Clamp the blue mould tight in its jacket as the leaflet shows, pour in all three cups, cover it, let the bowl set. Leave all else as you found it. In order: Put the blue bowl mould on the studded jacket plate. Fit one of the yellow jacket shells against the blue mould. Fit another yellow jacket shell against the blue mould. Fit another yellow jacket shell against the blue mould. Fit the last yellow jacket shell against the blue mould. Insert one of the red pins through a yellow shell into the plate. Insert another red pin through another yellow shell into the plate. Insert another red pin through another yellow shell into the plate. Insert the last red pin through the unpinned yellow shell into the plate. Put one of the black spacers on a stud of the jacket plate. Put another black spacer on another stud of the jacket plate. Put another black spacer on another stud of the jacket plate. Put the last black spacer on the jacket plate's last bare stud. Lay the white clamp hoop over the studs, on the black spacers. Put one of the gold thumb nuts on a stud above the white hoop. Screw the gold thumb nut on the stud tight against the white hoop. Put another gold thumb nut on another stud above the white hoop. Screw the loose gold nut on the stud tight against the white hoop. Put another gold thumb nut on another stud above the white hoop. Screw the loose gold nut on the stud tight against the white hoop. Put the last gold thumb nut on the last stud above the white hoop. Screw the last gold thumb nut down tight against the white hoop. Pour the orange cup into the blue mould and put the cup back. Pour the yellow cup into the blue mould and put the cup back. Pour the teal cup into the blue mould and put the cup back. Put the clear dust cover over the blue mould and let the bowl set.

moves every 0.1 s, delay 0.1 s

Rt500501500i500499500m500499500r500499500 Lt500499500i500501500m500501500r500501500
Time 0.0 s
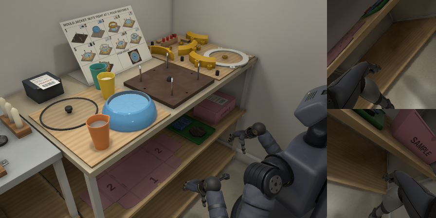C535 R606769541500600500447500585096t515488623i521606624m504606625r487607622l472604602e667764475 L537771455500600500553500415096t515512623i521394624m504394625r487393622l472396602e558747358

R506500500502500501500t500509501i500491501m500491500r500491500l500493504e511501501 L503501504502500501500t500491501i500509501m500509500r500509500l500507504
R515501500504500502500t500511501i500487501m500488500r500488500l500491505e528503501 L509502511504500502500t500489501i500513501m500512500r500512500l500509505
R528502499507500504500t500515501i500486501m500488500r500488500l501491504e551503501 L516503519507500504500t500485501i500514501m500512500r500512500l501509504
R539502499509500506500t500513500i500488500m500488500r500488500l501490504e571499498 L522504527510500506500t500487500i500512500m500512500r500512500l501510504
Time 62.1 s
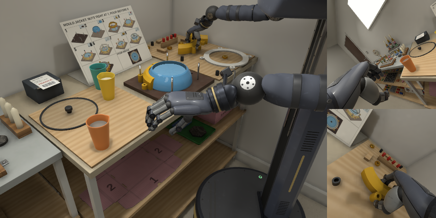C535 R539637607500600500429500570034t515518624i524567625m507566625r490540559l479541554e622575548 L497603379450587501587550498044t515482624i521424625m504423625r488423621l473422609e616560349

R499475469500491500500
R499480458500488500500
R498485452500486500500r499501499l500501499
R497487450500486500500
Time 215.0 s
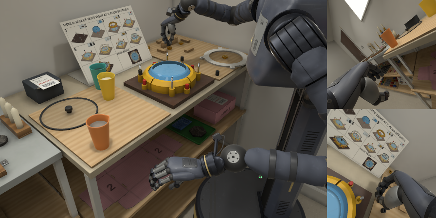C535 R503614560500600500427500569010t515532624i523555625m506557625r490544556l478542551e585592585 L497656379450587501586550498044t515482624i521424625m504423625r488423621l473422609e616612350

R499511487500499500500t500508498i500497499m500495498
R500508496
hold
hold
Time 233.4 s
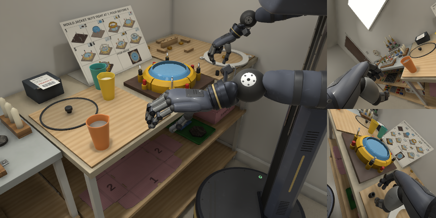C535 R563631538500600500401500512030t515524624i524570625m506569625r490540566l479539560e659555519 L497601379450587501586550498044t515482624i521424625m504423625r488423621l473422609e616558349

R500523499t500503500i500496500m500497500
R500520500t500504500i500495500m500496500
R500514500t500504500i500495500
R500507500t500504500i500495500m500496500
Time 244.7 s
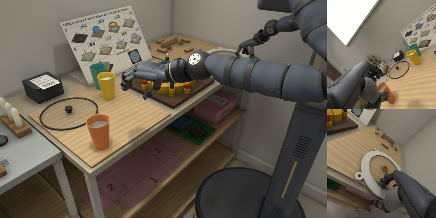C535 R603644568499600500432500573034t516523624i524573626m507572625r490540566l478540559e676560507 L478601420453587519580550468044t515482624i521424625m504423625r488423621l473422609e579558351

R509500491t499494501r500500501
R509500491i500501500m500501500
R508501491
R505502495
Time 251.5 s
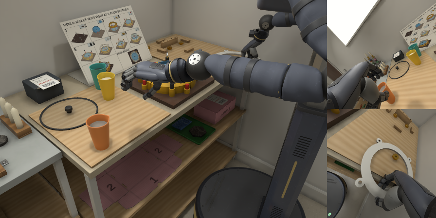C535 R609645558522594474439534571027t515527625i524567626m506571625r490540566l479539560e676560516 L478601420453587519580550468044t515482624i521424625m504423625r488423621l473422609e579558351

Rt501507498i499494498m500496499r500500499l500500499
Rr500500498l500500498
Rt501506498i499492498m500496499
Rt500504499i499495499r500501498l500500498
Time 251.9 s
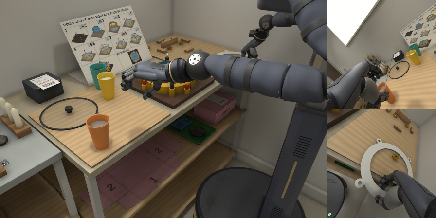C535 R609645558522594474439534571020t515532624i524564625m506568624r490540565l479539559e676560516 L478601420453587519580550468044t515482624i521424625m504423625r488423621l473422609e579558351

Rt500504499i499496499m500499500
Rt500506499i499495499m500498500r500501498
Rt501507498l501500499
Rt501508498i500493499m500498500
Rt501510497i499492498m500497499r500500499l500501499
Rt501511497m500497499r500500499l500501499
Rt501513497i499491498m500496499
Rt501514496i499490497r500500499l500500499
Rt501516495i499489497m500496499r500500499
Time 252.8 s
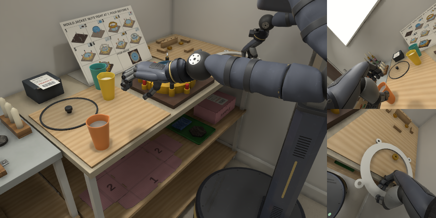C535 R609645558522594474439534572017t515532624i524563626m506564624r490541562l479540556e676560516 L478601420453587519580550468044t515482624i521424625m504423625r488423621l473422609e579558351

Rt501518494i498488497m500495499
Rt502519493m500495498r500500499
Rt502521493i498487496m499494498l501500499
Rt502522492r500501499
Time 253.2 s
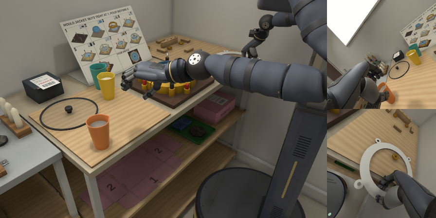C535 R609645558522594474439534572016t515532624i524562626m506563624r490541560l478540555e676560516 L478601420453587519580550468044t515482624i521424625m504423625r488423621l473422609e579558351

Rt503523491i498486495r500501499l500501499
R500501500500500500500t503524490m500494497
R500500500t503525490m500493497r500500499
R500497500t504526490i497485495l500500499
R500494500t504527489r500500499
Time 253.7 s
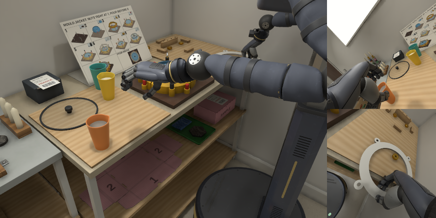C535 R609645558522594474439534572015t515532624i524562626m506563624r490542559l478541554e676560515 L478601420453587519580550468044t515482624i521424625m504423625r488423621l473422609e579558351

R499492501t505528488i497484494m500492497
R498492501t506529488m500491497r499501499
R495493503t506531487i497482493m499489496
R493494504t506532486i497481493m499488495r500501499l500501499
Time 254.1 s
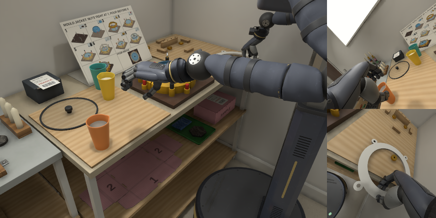C535 R609643559522594474439535572015t514533624i524562626m507564624r490542558l478541553e677559516 L478601420453587519580550468044t515482624i521424625m504423625r488423621l473422609e579558351

R492495505t507533485m499487494r500500499
R491495505t508533484i497480492m499486494
R491495505t508534484i497479492m499485494r500500499
R493496504t509535483l501500499
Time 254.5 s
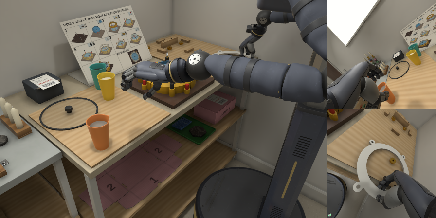C535 R605640561523594474439535572014t513534624i523561626m506564625r490542557l478542552e675560518 L478601420453587519580550468044t515482624i521424625m504423625r488423621l473422609e579558351

R496497502t509536482i497479491r500501499
hold
R500499500501500501500
Rt510537482m499485493
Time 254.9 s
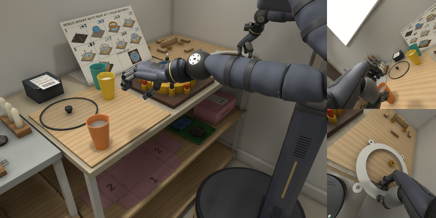C535 R604639562523594474439535571014t512533624i524560626m506564625r490543556l479542551e674561520 L478601420453587519580550468044t515482624i521424625m504423625r488423621l473422609e579558351

hold
hold
hold
R500499499501500502500t511537481r500500499
R500498499503500503500
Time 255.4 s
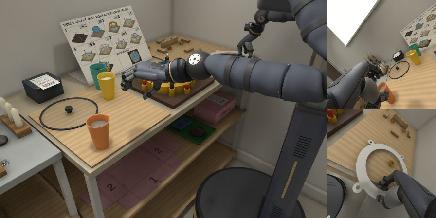C535 R604639562522594474439534572014t512533624i524560626m506564625r490543556l479542551e675561519 L478601420453587519580550468044t515482624i521424625m504423625r488423621l473422609e579558351

R500497499504500503500
R500496500504500503500
R501496500503500503500t511536482i496479491
R501497500503500503500
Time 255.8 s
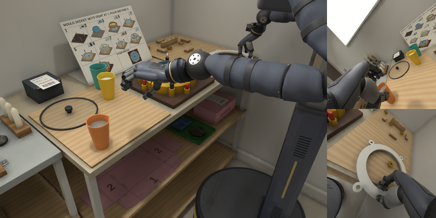C535 R604639561519596478438529573014t513533624i524560626m506564625r490543556l479542551e676560516 L478601420453587519580550468044t515482624i521424625m504423625r488423621l473422609e579558351

hold
hold
hold
Rt511537481i493479490
hold
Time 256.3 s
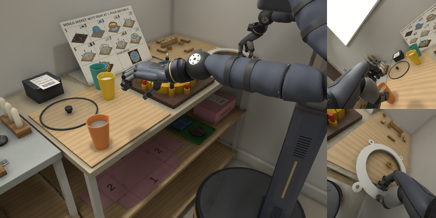C535 R604638562517597480437526574014t514533624i527560626m506564625r490543556l479542551e677559515 L478601420453587519580550468044t515482624i521424625m504423625r488423621l473422609e579558351

hold
hold
R498493500t503536482i498479491
R497487500501500500500
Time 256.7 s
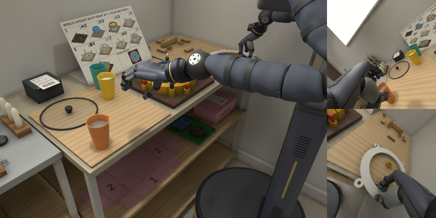C535 R604638562517597480437526574014t518532625i522561626m505561624r490543556l479542551e677559515 L478601420453587519580550468044t515482624i521424625m504423625r488423621l473422609e579558351

R497482501
R496479501501500499500t502520489i499484494m500496499
R495477501502500499500t498488506i502504502m501510506r500499502l500499502
R496485501t498491505i501499501m501505505r500497510l500497509
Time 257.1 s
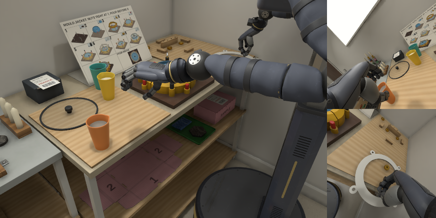C535 R602631562517597482438525574000t517549619i522555624m505551620r490543556l479542551e678558515 L478601420453587519580550468044t515482624i521424625m504423625r488423621l473422609e579558351

Rt498494505i500497501m501502504
Rt500501501
R500500500t500499500i500498500m500500501
R502503499501499501500t500486500i500512500m500510500
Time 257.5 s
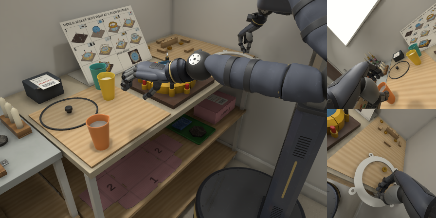C535 R601627562518597483438524574000t515541625i524554626m506556625r490540565l478539559e678558516 L478601420453587519580550468044t515482624i521424625m504423625r488423621l473422609e579558351

R506506498502498503500t500478500i501521500m500518500
R509509497503497504500t500480500i500520500m500517500
R509509498503497504500
R509509498503497504500
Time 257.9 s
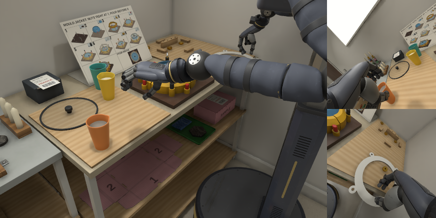C535 R603629562515598486435520573033t515523625i525571626m506571625r490540566l478539560e680556513 L478601420453587519580550468044t515482624i521424625m504423625r488423621l473422609e579558351

R509510498503496504500t500498500
R509510497503496504500
R508509497503497504500
R508509497503497504500
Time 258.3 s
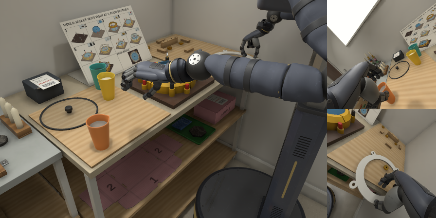C535 R607633561509599491430513570042t515518624i524575626m506575626r490540566l478539560e683552510 L478601420453587519580550468044t515482624i521424625m504423625r488423621l473422609e579558351

R508509498503497503500
R506506499502498502500
hold
hold
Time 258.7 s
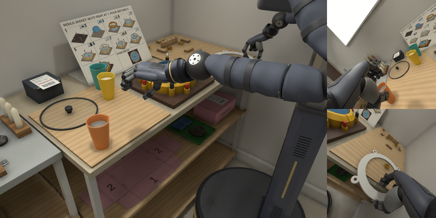C535 R610637560505600495427507568042t515518624i524575626m506575626r490540566l478539560e685549508 L478601420453586519580550468044t515482624i521424625m504423625r488423621l473422609e579558351

hold
hold
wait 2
R500507500
R499513500
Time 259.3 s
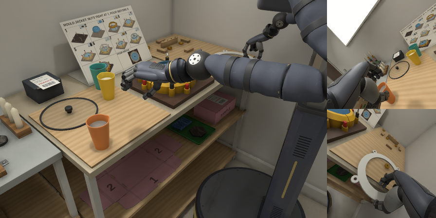C535 R610637560505600496427507568042t515518624i524575626m506575626r490540566l478539560e685549508 L478601420453587519580550468044t515482624i521424625m504423625r488423621l473422609e579558351

R499515500
R499515500t500505500i500495500m500495500
R500514499t500506500i500494500
R500511500i500494500m500494500
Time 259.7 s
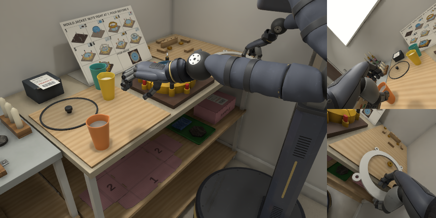C535 R610644560505600495427507568037t515521624i524572626m506573626r490540566l478539560e682552508 L478601420453587519580550468044t515482624i521424625m504423625r488423621l473422609e579558351

R500506500t500505500i500494500m500494500
Rt500504500i500494500m500494500
Rt500499500i500494500m500494500
Ri500499500m500497500
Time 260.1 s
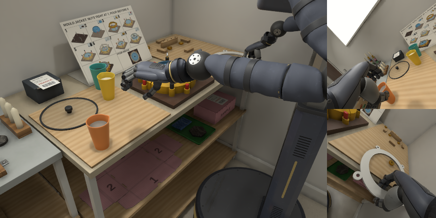C535 R610646560505600495427507568027t515524625i524567626m506566626r490540566l478539560e681554508 L478601420453587519580550468044t515482624i521424625m504423625r488423621l473422609e579558351

Rt502524493i498488496m500490495r500500499l501501499
Rt505546479i497479491m499482490r500500497l501500497
Rt509557465i495471486m498474485l501500497
Rr500500497l501500497
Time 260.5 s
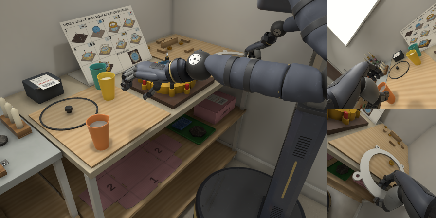C535 R610646560505600495427507568023t515526624i524564625m506563625r490540565l479539559e681554508 L478601420453587519580550468044t515482624i521424625m504423625r488423621l473422609e579558351

Ri494470486m498474485r500500497l501501497
hold
Rr500500497l500500498
Rm498473485r500501497l500500498
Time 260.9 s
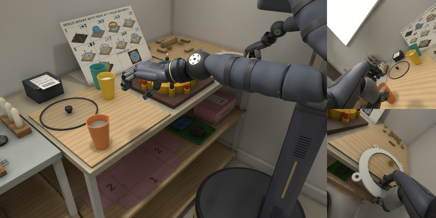C535 R610646560505600496427507568022t515527624i525564625m507564625r490540561l479540555e681554508 L478601420453587519580550468044t515482624i521424625m504423625r488423621l473422609e579558351

hold
hold
Rr499501498l500501498
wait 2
Rr500502499l500501499
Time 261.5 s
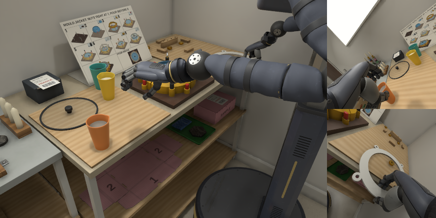C535 R610646560505600496427507567022t514527624i525564625m506564625r490541557l478541551e681554508 L478601420453587519580550468044t515482624i521424625m504423625r488423621l473422609e579558351

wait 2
R500497500
R500494500
R500493500
R500494500
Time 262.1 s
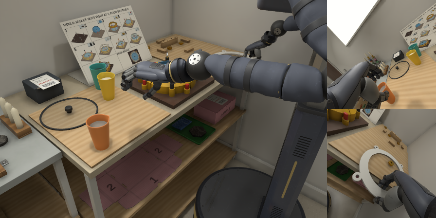C535 R610645560505600496427507568022t514527624i525564625m506564625r490543556l478542551e682553508 L478601420453587519580550468044t515482624i521424625m504423625r488423621l473422609e579558351

R499493500
R497493501
R495494503
R492496505501500501500i494469485m499472484
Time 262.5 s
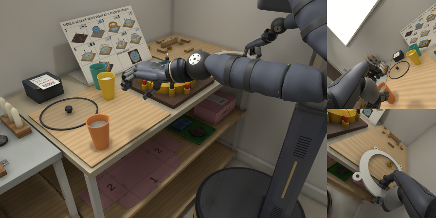C535 R609642560505600495427507568022t515528624i525565626m506564625r490543556l478542551e682552508 L478601420453587519580550468044t515482624i521424625m504423625r488423621l473422609e579558351

R491496506
R491496505
R491496505
R491497505
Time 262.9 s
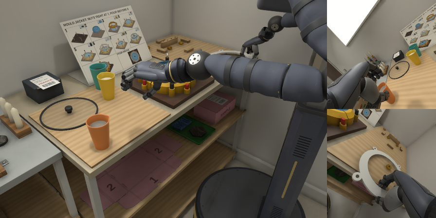C535 R606641562505600496427507568022t514528624i525565626m506565626r490543556l478542551e681554510 L478601420453587519580550468044t515482624i521424625m504423625r488423621l473422609e579558351

R491497504
R491497504
R491496505
R492497505
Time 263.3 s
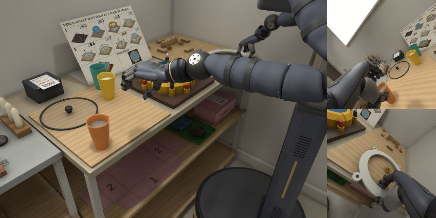C535 R602640564505600496427507568022t514528624i525565626m506565626r490543556l478542551e679557512 L478601420453587519580550468044t515482624i521424625m504423625r488423621l473422609e579558351

R495498503
hold
hold
Rt511553466i494468484m498471483
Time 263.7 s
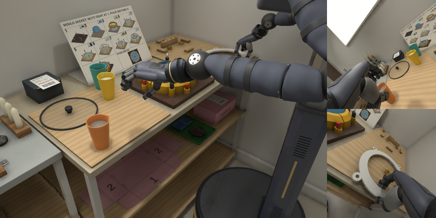C535 R599639566505600496427507568022t514528624i525565626m506565626r490543556l478542551e678558513 L478601420453587519580550468044t515482624i521424625m504423625r488423621l473422609e579558351

hold
hold
hold
R497496501501500501500
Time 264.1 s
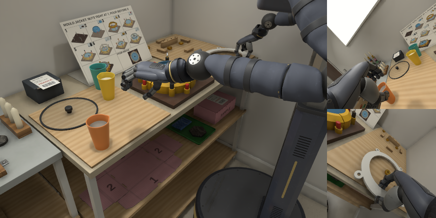C535 R600639566505600496427507568021t517528624i522565626m508563625r490543556l478542551e678558513 L478601420453587519580550468044t515482624i521424625m504423625r488423621l473422609e579558351

R493493503502500502500
R491492504503500502500
R491492504502500502500
R491491504502500502500
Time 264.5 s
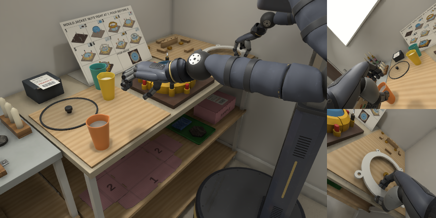C535 R597637567503600498427504568021t518528624i522565626m508563625r490543556l478542551e677559513 L478601420453587519580550468044t515482624i521424625m504423625r488423621l473422609e579558351

R491492505503500502500t506553466
R491492505503500502500
R492492504502500502500
R492492503502500502500
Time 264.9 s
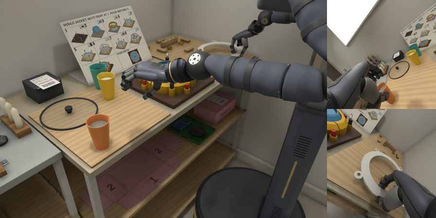C535 R593633569501600501426500568021t516528624i522565626m508564626r490543556l478542551e676560513 L478601420453587519580550468044t515482624i521424625m504423625r488423621l473422609e579558351

R493494503502500502500
R496496502
hold
R500499500
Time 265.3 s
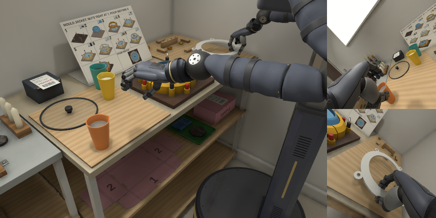C535 R591632570500600502426498568021t516528624i522565626m508564626r490543556l478542551e675561514 L478601420453587519580550468044t515482624i521424625m504423625r488423621l473422609e579558351

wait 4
R499499500
R499498499t507552467
R498496497
R497494496
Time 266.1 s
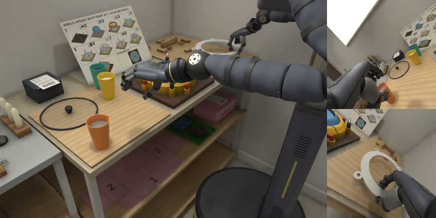C535 R590631570500600502426498568021t516528624i522565626m508564626r490543556l478542551e675561514 L478601420453587519580550468044t515482624i521424625m504423625r488423621l473422609e579558351

R495493495
R493492493
R492491491
R490489490m497471482
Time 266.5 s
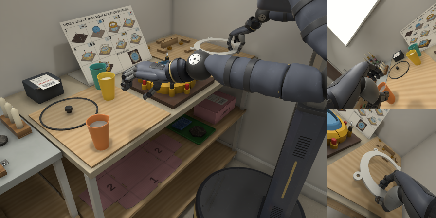C535 R588628568500600502426498568021t515528624i522565626m508564626r490543556l478542551e674562512 L478601420453587519580550468044t515482624i521424625m504423625r488423621l473422609e579558351

R489489488
R487489486
R485488485
R483488483
